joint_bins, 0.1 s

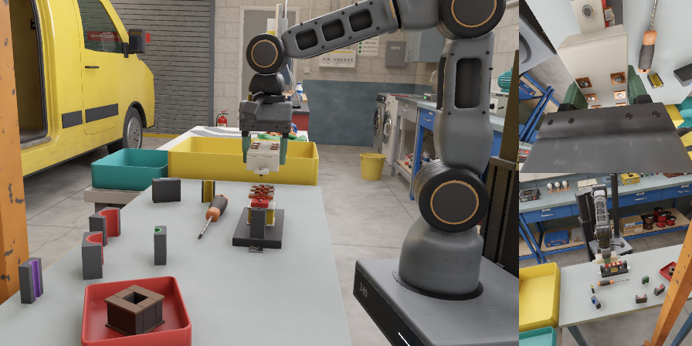R joints 22 -5 115 0 70 -97, 373 -123 134, -1 0 -100, 97 -25 -1, 57. Torso joints 375. Base. Camera 535 723 298, -17 -96 -22, -98 17 4

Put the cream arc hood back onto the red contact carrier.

121 129 131 128 124 134 127 128 128 128 128
